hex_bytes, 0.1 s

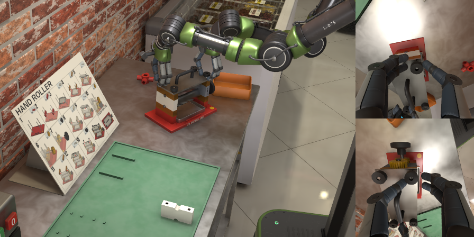R 170 849 1644, 0 100 0, 75 0 -66, 30, tips 0 -25 146, 12 22 147, -12 21 147. L -3 849 1575, 0 100 1, -47 -1 88, 29, tips 0 25 146, 12 -21 146, -12 -21 147. Base. Camera 1859, 4 54 84, 100 -7 0

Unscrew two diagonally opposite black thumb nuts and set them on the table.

84780A801800800800C738008008008008008008008008007B37FD804800800800C70800800800800800800800800800800800800
